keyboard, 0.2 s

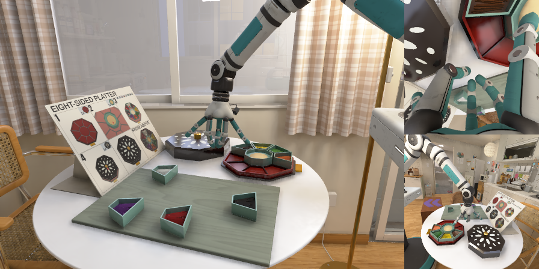R 45 321 907, -10 98 -17, -14 -18 -97, 16, tips 0 -16 147, 109 -35 133, 9 13 147, -10 13 147, -113 -37 129. Base. Camera 1138, -1 30 95, 100 2 0

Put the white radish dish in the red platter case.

> a45 f1 s24 q3 j2
